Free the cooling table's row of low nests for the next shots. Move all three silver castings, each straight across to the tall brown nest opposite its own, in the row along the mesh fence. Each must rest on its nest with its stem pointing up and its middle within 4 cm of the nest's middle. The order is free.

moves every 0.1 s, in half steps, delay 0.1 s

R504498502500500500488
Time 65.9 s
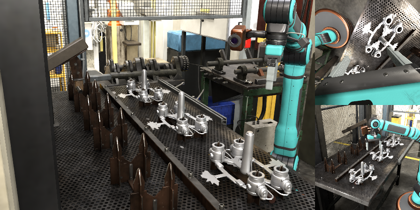C518 R593573522500600500461500408110

R500506500498492504500
R496518498498480512478
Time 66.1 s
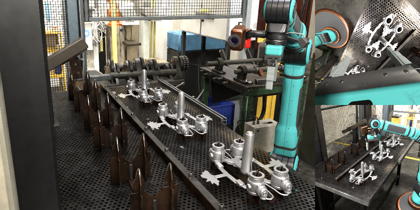C518 R593574522500600500461500408099

R492530498496468518500
R492536496494460522488
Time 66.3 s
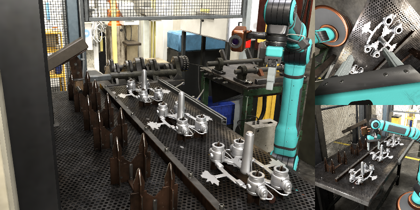C518 R592575522497600499466498406087

R492536496494458524500
R490536494494458524500
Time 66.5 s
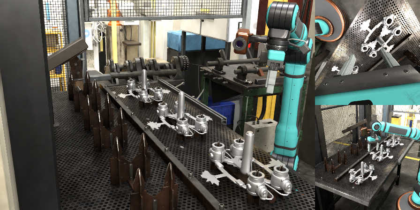C518 R591579522491600497478495403075

R488536492494458524500
R488536492494458524500
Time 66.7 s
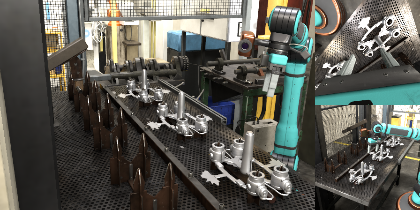C518 R590582521485599494490493401075

R488536492492458524500
R490536490492458524500
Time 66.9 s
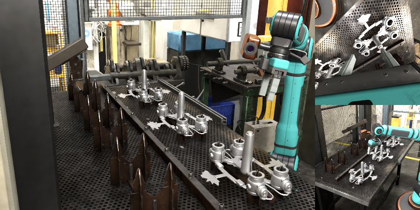C518 R589585520479597490503491400075

R490534488492460524500
R490534488494460524500
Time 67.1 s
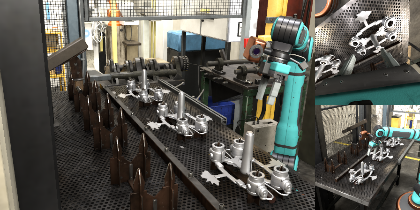C518 R588588519474596486515489402075

R488534486494460524500
R488532488494458522500
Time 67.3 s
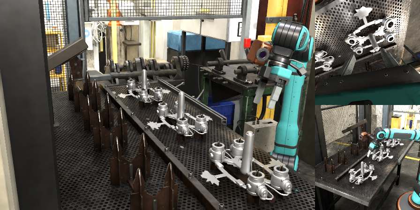C518 R586591518470593481527489404075

R488532486494458522500
R488532484494458522500
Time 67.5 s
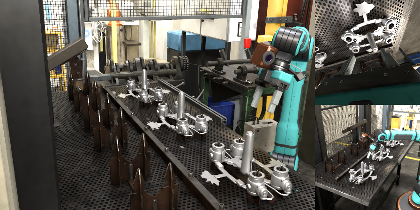C518 R585594517467591476539490408075

R488532482492458524500
R488532482492458524500
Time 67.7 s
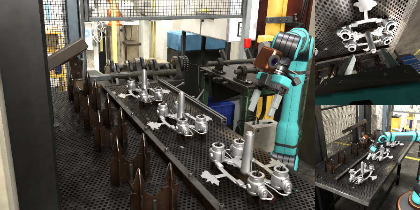C518 R584597515464589471550492414075

R488532482492458524500
R488530480494458522500
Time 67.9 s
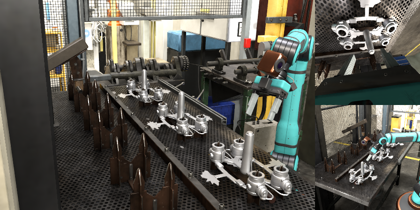C518 R583600514462585464561494421075

R488530480494464520500
R488530480496474514500
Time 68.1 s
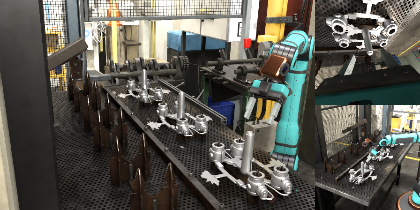C518 R582602512461582458570497429075

R490524484496484510500
hold
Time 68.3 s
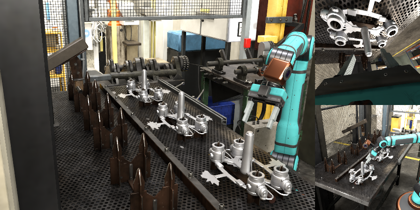C518 R580605510461580455575499434075

R500504496
hold
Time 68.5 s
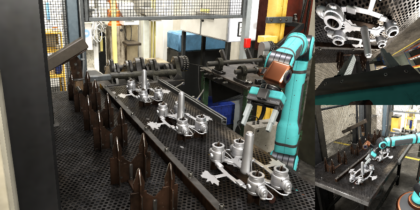C518 R580606509461579453577500436075

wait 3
R504496502
R506496502
hold
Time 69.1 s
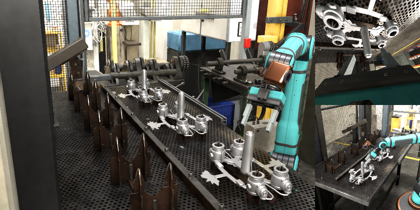C518 R580607509461579453577500436075

hold
hold
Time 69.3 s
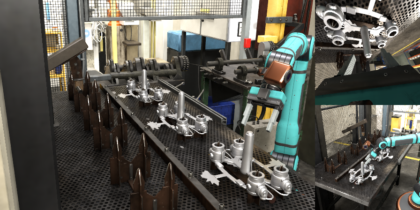C518 R580606509461579453577500436075

R502500500
R496510494
R490526486
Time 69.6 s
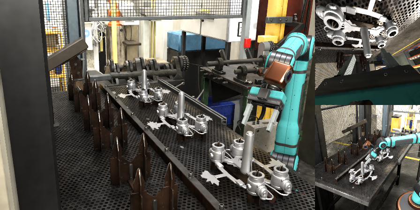C518 R580606509461579453577500436075

R480548476
R474566468
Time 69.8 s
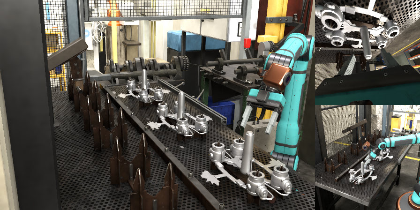C518 R579609508461579453577500436075

R472572466
R472568466
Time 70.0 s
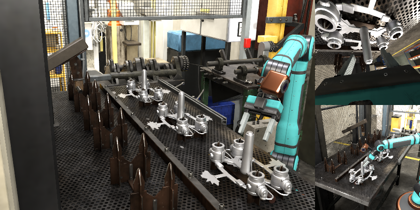C518 R576615505461579453577500436075

R478554472
R484542478
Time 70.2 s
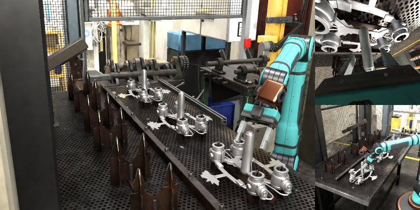C518 R574620502461579453577500436075

R492524488500500500500
R498510496
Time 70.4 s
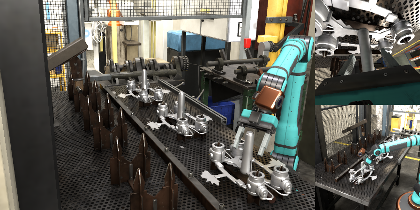C518 R572624501461579453577500436075

R500502500
R502498500500500500460
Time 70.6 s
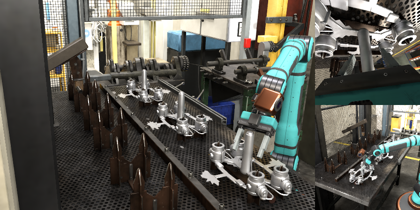C518 R572625500461579453577500436075

R502498500500500500460
R502498500500500500460
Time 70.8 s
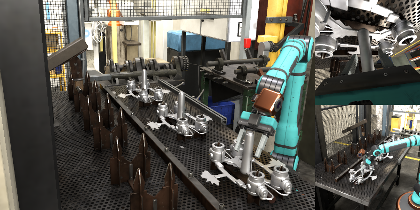C518 R572625500461579453577500436049

R502498502500500500462
hold
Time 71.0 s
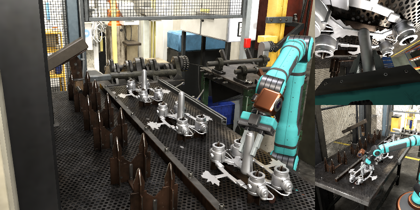C518 R572625500461580453577500436030

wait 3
R502474500
R502446500
R502408500
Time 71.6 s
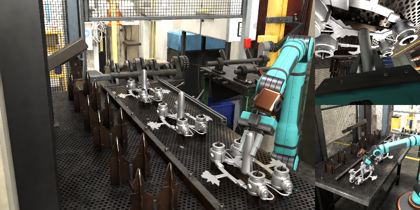C518 R572624500461580454577500436030

R504384502
R506382504
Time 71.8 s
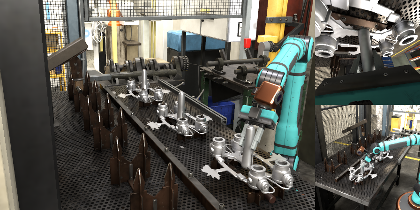C518 R572617500462580454577500436030

R504402504
R504436502
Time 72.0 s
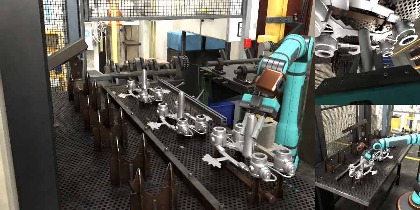C518 R572608500462580454577500436030

hold
hold
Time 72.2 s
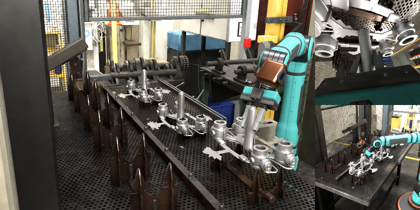C518 R572603500462580454577499436030

hold
hold
R490478498
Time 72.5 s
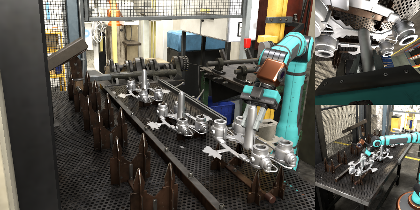C518 R572603500461580453577499436030

R474462494
R452442486
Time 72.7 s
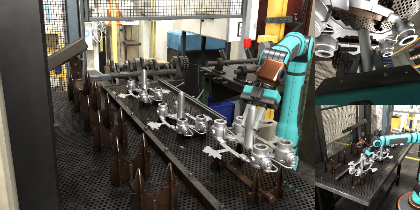C518 R572602500461580453577499436030

R432432481
R412426475
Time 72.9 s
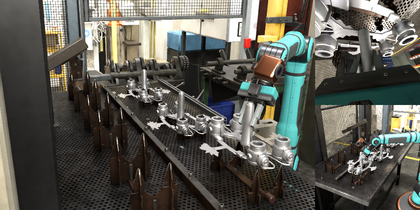C518 R568599499462580454577499436030

R396430471
R384440467
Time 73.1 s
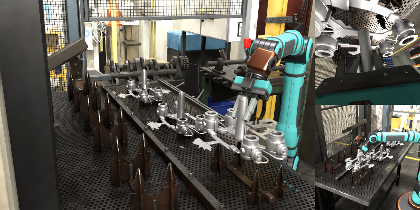C518 R561593497462580454577499436030

R376452465
R372466463
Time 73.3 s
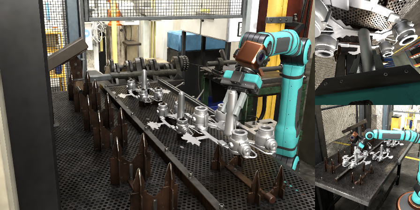C518 R552588494462580454577499436030

R370478463
R368486463
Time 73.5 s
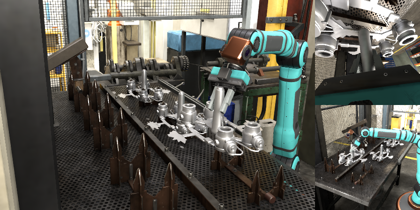C518 R541586491462580454577499436030

R368490463
R368492463
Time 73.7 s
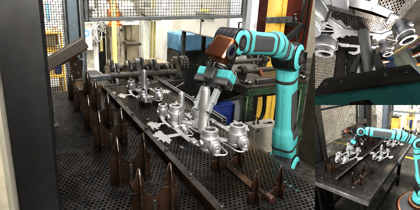C518 R530585488462580453577499436030

R368494463
R370494463
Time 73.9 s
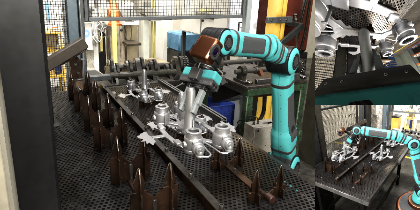C518 R519585485462580454577499436030

R370498463
R378508465
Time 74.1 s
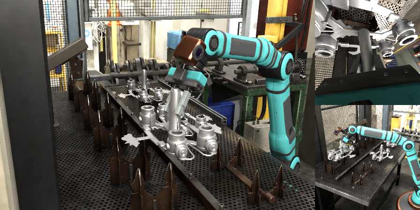C518 R508585481462580453577499436030

R392522469
R426538479
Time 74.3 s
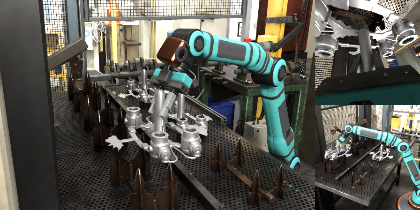C518 R497585478462580454577499436030

R458552490
R486560498
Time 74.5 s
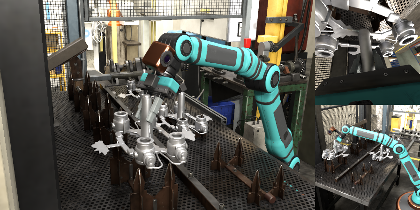C518 R489589476462580453577499436030

R500564502
R504566502
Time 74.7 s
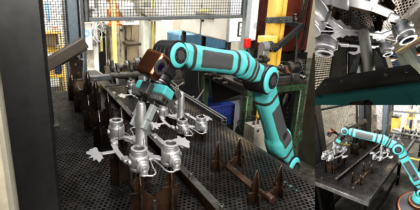C518 R486594475461579453577500436030

R504568502
R504560502
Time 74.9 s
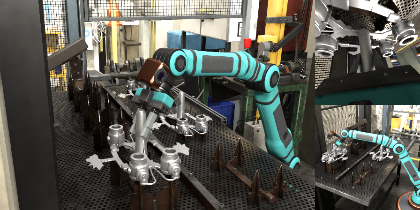C518 R486600475461579453577500436030

R506548504
R506528504
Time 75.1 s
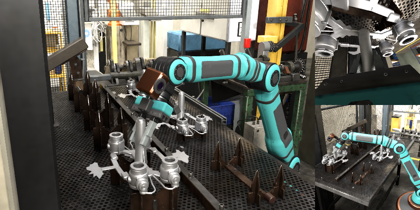C518 R486606475461579453577500436030

hold
hold
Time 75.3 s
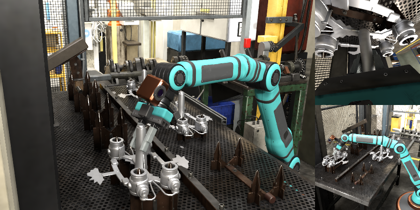C518 R486610475461579453577500436030

hold
R502502500500500500540
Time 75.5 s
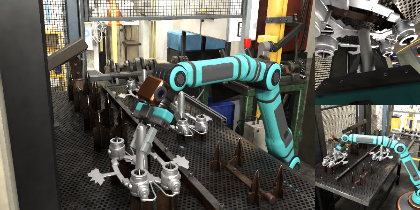C518 R487610475461579453577500436030

R502502500500500500540
R502502500500500500533
